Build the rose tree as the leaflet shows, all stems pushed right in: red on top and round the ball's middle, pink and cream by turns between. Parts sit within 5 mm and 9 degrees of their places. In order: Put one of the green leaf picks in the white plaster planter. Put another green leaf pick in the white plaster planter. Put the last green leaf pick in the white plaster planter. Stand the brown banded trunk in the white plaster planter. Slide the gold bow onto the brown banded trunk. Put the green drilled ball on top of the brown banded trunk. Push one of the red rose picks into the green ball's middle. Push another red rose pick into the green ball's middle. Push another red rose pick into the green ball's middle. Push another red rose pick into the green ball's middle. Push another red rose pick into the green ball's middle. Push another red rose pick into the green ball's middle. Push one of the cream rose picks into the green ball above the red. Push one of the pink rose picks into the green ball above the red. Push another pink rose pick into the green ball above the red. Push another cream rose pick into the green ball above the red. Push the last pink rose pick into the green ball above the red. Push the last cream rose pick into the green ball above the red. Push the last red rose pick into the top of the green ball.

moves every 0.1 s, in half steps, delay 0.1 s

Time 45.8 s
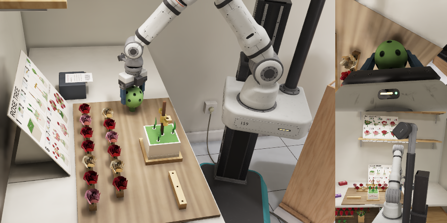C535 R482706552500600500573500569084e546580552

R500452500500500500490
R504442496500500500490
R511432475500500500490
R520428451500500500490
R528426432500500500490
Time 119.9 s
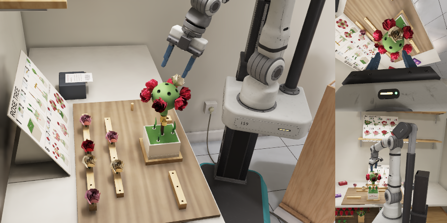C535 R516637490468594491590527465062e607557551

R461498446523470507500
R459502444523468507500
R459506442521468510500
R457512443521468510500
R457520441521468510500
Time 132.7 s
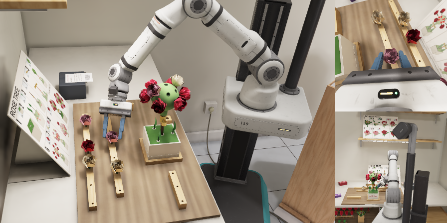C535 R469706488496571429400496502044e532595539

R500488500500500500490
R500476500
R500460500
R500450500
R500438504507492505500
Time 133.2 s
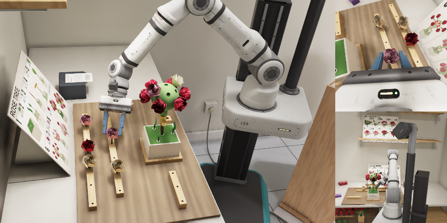C535 R469699488496571429400496503043e535591540

R503428510513482511500
R508412515518476516500
R514402518520474516500
R523396522520472516500
R529394521520472516500
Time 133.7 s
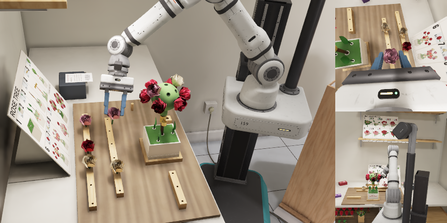C535 R472678492499580440403485482043e548579541

R536396516520472516500
R544398511520474516500
R553404508520474516500
R563410503518474514500
R572416496518472514500
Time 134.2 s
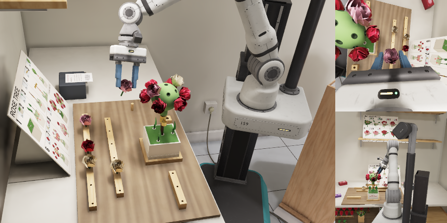C535 R482655495499588453411478460043e563569542

R577422491520472514500
R585432486520472514500
R592442481518470514500
R598458474518470514500
R601470470520470514500
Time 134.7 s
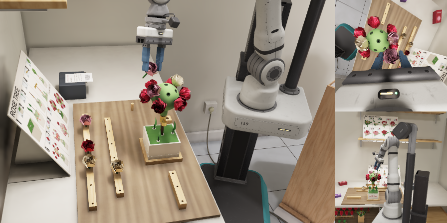C535 R502638492497594467428475436043e586560544

R603488468520470516500
R601506468518470516500
R591524473516472514500
R580534477515476510500
R556532483511482507500
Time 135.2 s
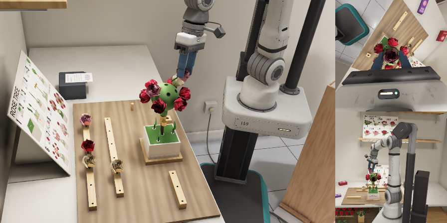C535 R529639484490598482451479415043e605557549

R535524490507488505500
R516512496
hold
hold
hold
hold
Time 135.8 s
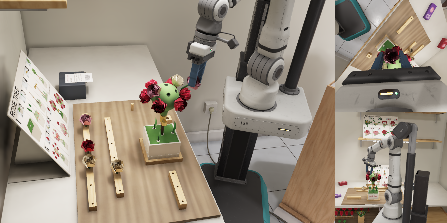C535 R533642483489598484456481412043e607557550

R492506503500500500509
R484514504
R478520505
R479520507
R479520507
R477522507
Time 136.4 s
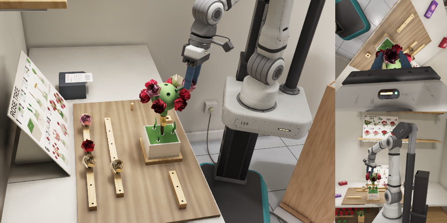C535 R529646484489598484456481412044e604557548

R475524507
R477522507
R487512506
hold
hold
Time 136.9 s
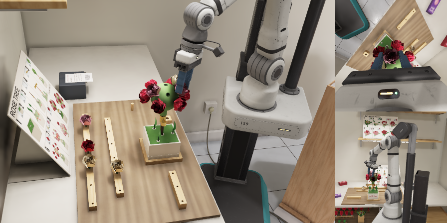C535 R525651486489598484456481412044e600558546

hold
hold
R500502500500500500510
R500502500500500500509
hold
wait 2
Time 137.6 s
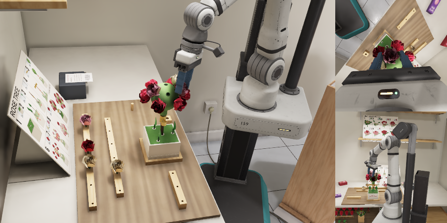C535 R525651486488598484456481412053e600558546

hold
R500492500
R502480502
R498458502500502500509
R488434497498506498500
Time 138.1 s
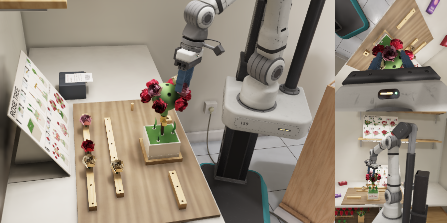C535 R525647486488598484456481412053e602558547

R462426482493512495500
R434436466489520493500
R410460454485528490500
R398482452484532488500
R394506454484532488500
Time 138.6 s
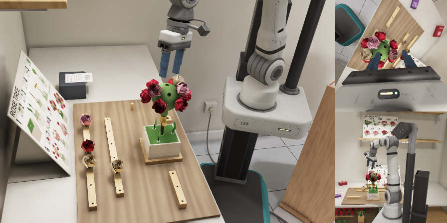C535 R511634479491597478441477422062e595559542

R394528458484532488500
R401548463482532486500
R408562469482532486500
R414574474484532486500
R421582475486530487500
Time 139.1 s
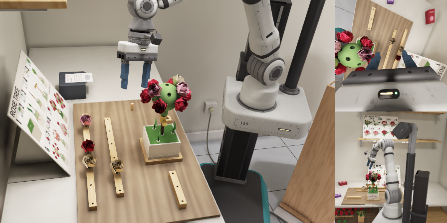C535 R484645469496594466418477447062e566570530

R427590478486530487500
R433594480484530486500
R440598483484530486500
R444602484484530486500
R448604484484530486500
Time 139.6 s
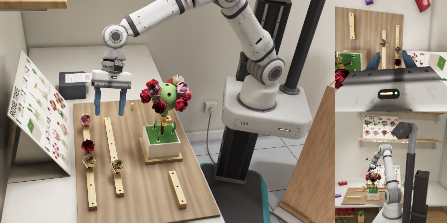C535 R469666464498590457406483470062e551580526

R450604484482530486500
R452604485482530486500
R456602485482530486500
R466598484486526487500
R478590480491516493500
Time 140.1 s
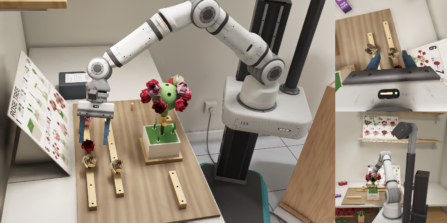C535 R456694459497583444400495499062e533600522

R490574481496508496500
R496552484
R499530490
R502512496
hold
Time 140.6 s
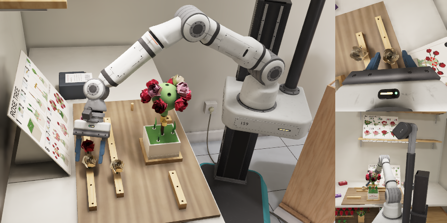C535 R454706456496582443400497502062e529608519

hold
R500500500
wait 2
R500500500500500500460
R500500500500500500460
R500500500500500500460
R500500500500500500460
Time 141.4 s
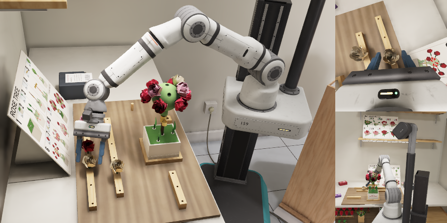C535 R454707456496582443400496502054e529608519

R500498500500500500460
R500500500500500500490
R500500500500500500490
R500500500500500500490
R500492500
R500482500
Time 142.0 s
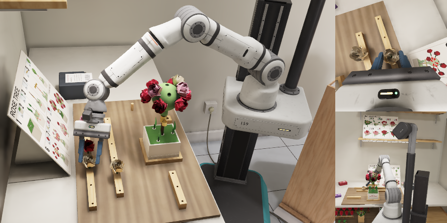C535 R454706456496582443400497502044e529608519

R502468500
R502456500
R505442511497502494500
R516432530496506482500
R526422549495508472500
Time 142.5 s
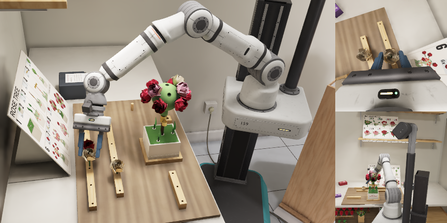C535 R455698456496582443400498503044e531603520

R531414561494510466500
R534412566494510464500
R536410568494510462500
R538412570496508462500
R538410570496508462500
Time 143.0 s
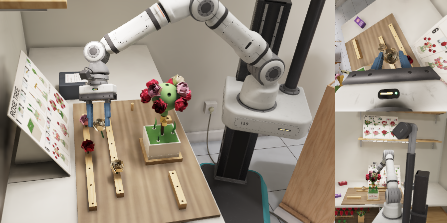C535 R462677471513578438404525511044e536593531

R540412570498508464500
R542412568498508464500
R550414565498508462500
R559414559496508462500
R570424544494508462500
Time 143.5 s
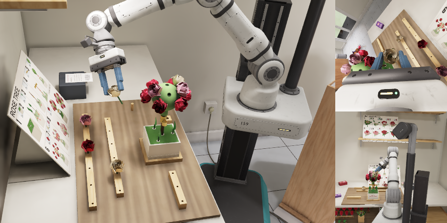C535 R474653489532568434419556518044e543583543

R581436525492508467500
R575458507491508473500
R556474499492506483500
R532488496495502491500
R514496498
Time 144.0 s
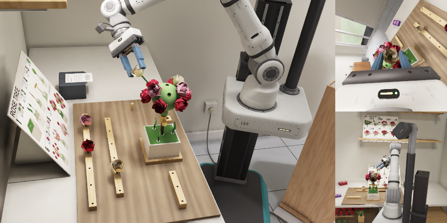C535 R490641494541556428434573519044e552576546

R504500498500500498500
hold
hold
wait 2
R508504499500500502509
R518508498500500504500
